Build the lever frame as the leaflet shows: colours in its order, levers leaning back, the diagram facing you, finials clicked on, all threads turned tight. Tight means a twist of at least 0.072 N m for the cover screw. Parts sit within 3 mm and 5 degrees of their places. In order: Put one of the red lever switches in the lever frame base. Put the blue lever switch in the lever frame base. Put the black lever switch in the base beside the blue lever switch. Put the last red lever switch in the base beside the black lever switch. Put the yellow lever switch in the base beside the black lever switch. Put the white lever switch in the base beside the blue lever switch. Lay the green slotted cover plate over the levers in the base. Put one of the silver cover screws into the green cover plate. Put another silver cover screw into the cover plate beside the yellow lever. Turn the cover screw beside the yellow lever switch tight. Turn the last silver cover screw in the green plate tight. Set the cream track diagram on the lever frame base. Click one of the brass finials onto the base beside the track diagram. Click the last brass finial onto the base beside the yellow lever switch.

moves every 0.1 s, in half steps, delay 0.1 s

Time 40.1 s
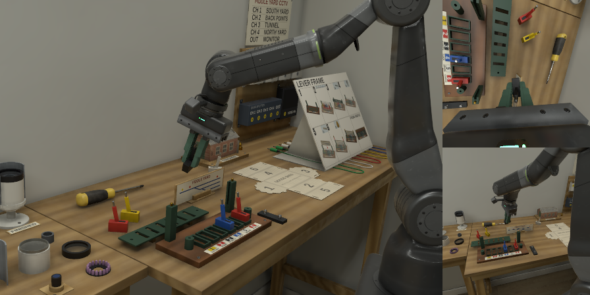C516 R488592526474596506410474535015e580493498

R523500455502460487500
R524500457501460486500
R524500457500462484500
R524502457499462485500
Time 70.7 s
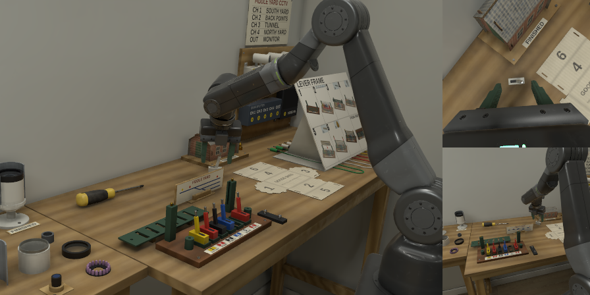C516 R503613597496594534599500512064e561506525

R501520506
R501512502
R500504500
hold
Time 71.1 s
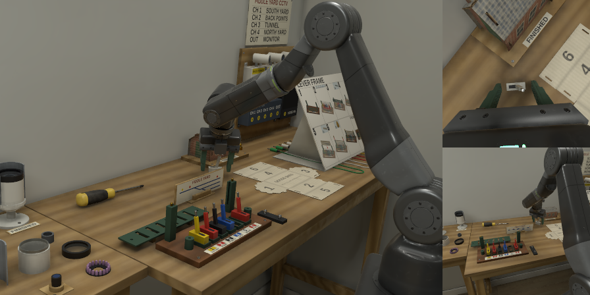C516 R503619598496594534599500512064e559509528

hold
R502498499500500500460
R502498499500500500460
R502498499500500500460
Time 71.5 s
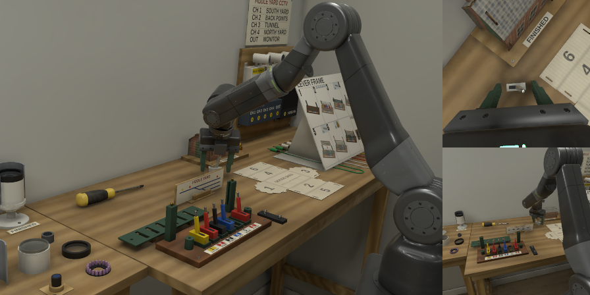C516 R503619599496594534599500512062e559509528

R501498497500500500460
R501498497501500502490
R502498499501500502490
R502498499500500500490
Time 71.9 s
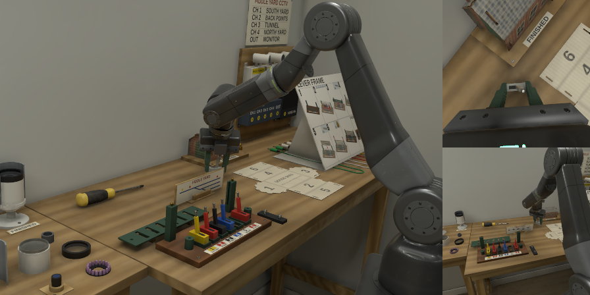C516 R503619599496594534599500512039e559509528

hold
hold
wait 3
R502478495
R502456492500496500500
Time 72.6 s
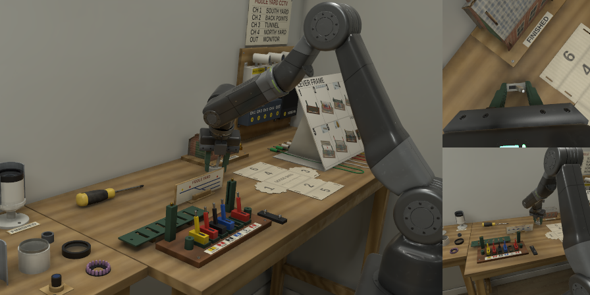C516 R503619599496594534599500512039e559509528

R502440492499484498500
R501432493497472495500
R501434490497466495500
R503442485497464495500
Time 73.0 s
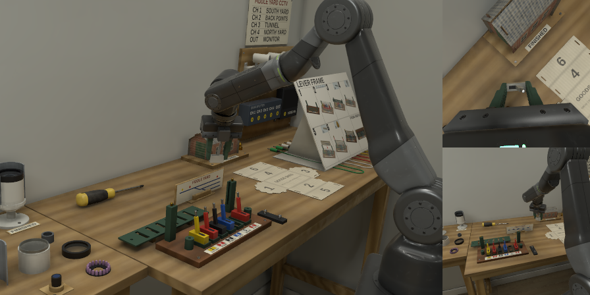C516 R503607597493594532597499524039e564504524

R502448478498464496500
R501454472498464496500
R504460466500464496500
R506468460501464497500
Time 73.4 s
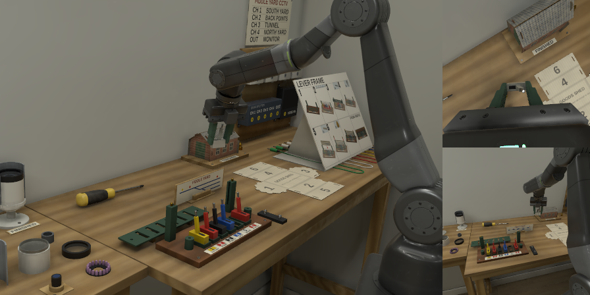C516 R503596593488595528587496550039e571500520

R506474453501464497500
R507478446501464497500
R507484439501462497500
R509490433501462497500
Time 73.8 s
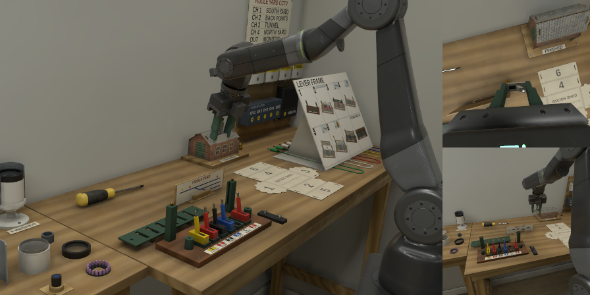C516 R504590583483595525569494572039e578495514

R508494432499464498500
R508496432500464500500
R510496431502464499500
R512496430501464497500
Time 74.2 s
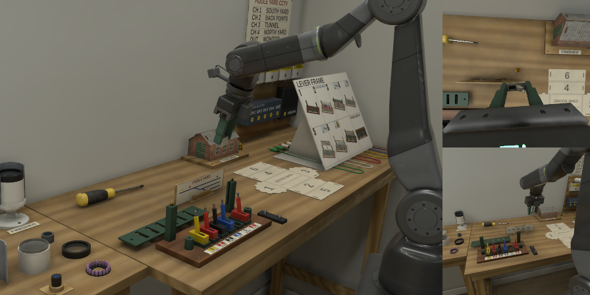C516 R505589568477595520546493589039e585492507

R510498431500462496500
R510498431498462496500
R510498431499464498500
R510500431499464498500
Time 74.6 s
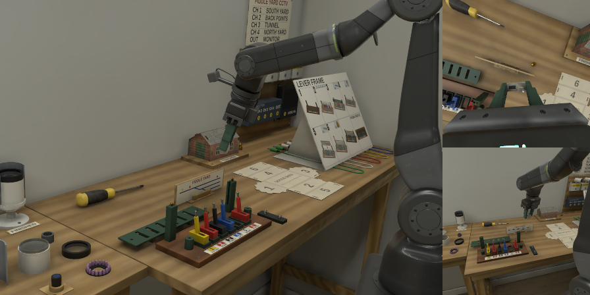C516 R507588553475596513519492598039e592490502

R510502431496462497500
R510502431496462497500
R510502431496464497500
R510502431496464497500
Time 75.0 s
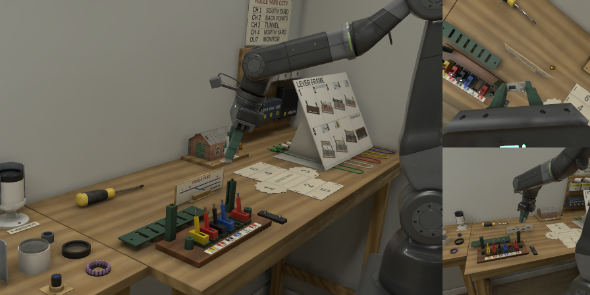C516 R509589538474596504490493599039e598489498

R511502432495464498500
R512504434495464498500
R509508438493464499500
R508512441494462501500
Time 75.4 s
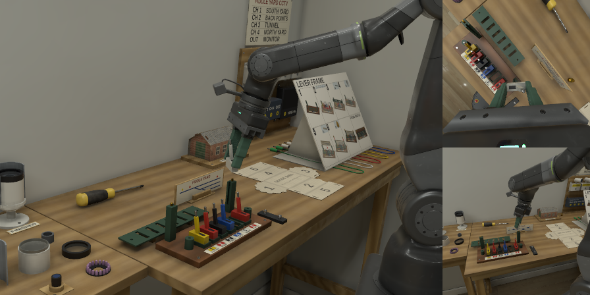C516 R511589522476597494463496593039e601488496

R509516445494462501500
R508520452494464501500
R506528460493464504500
R505538468494464506500
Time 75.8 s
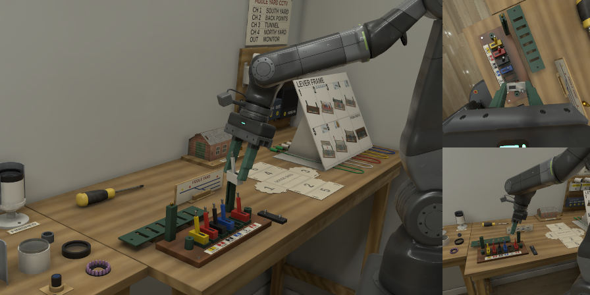C516 R513593510478596483438500579039e601488495

R505550479494466506500
R503558489494470506500
R501554497495482503500
R503544501
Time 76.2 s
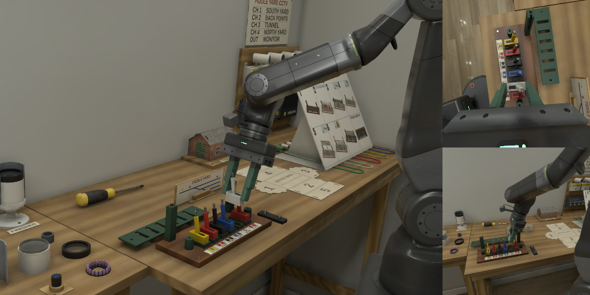C516 R513604505480594473420500560039e593489496

R503528501
R502514499
R500506500
hold
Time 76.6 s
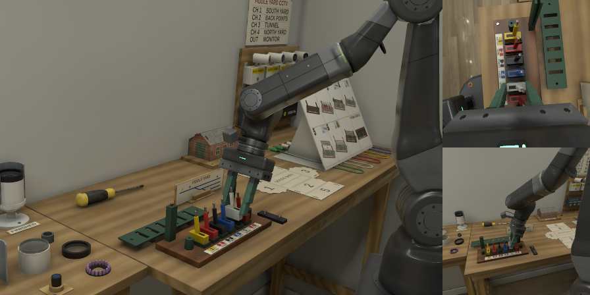C516 R514611505480594472419500558039e588491498

hold
hold
R502500499
R503506501
R501510502
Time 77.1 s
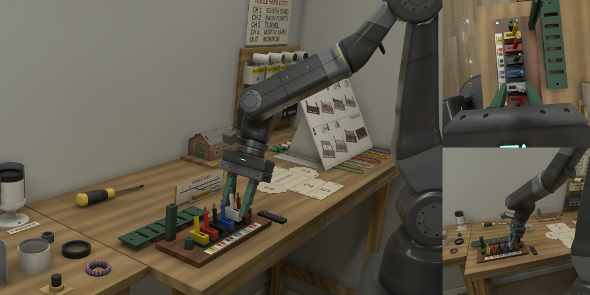C516 R514611505480594472419500558039e587491498

R501510502500498500500
R501510502
R502510499
R502510499
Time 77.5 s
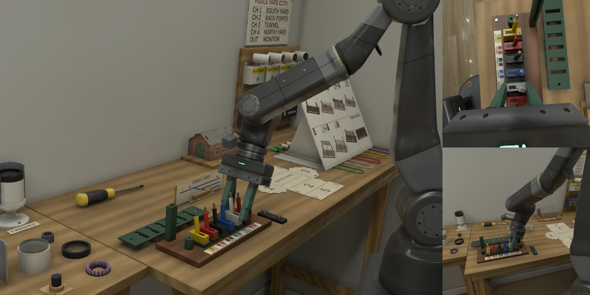C516 R514614505480594471418501558039e585491498

R502508499
R500504500
R500502500
hold
hold
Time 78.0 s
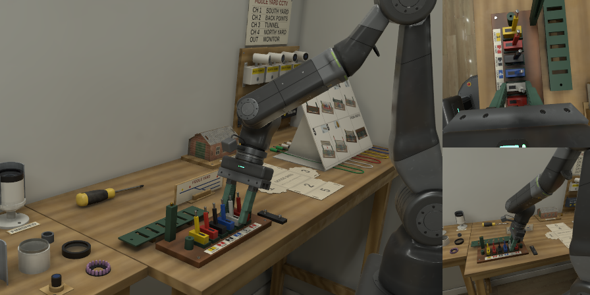C516 R513615505481594471418501558039e584492498

hold
hold
R502500499501500502511
R502498499
R502498499500500500500
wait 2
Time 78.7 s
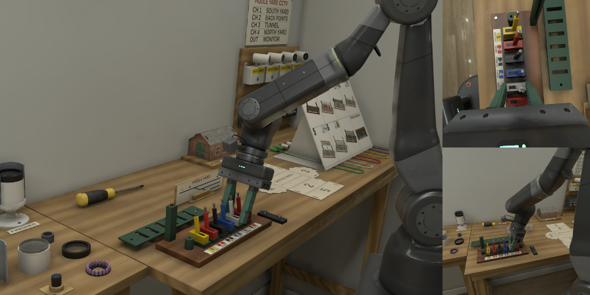C516 R514615505480594472418500558040e584492498

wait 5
R501500502
hold
hold
hold
R504482503500502500500
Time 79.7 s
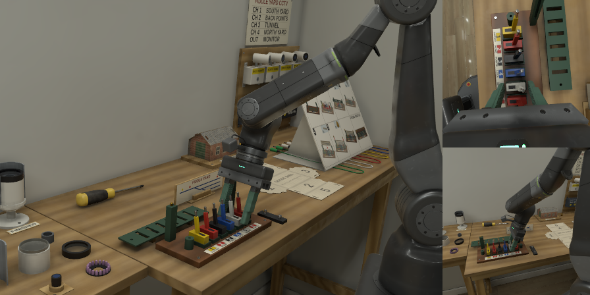C516 R514615505480594472418500558050e584492498

R505462504
R507444508
R503434510500500500509
R482434505
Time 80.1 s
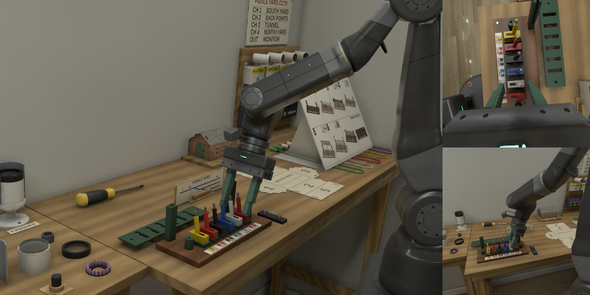C516 R514608506480594472419500558050e590490497

R456444499
R426468495
R406490495
R399502494
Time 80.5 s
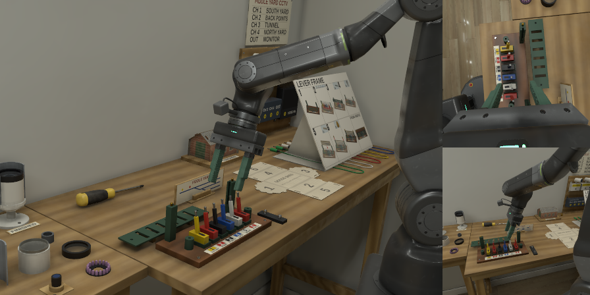C516 R505597507480594472419500558059e590490497

R403512494
R425532493
R450550493
R475548491
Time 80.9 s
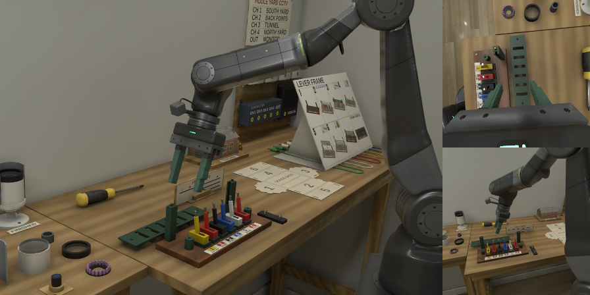C516 R484600506481594472419501558059e572496498

R489536492
R499522494
R500512496
hold
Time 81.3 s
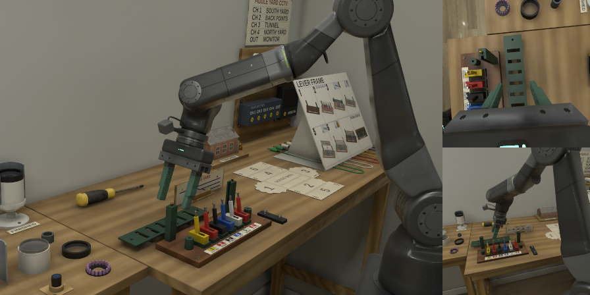C516 R480609504480594472419500558059e565499498

R502500499
R503500501
hold
hold
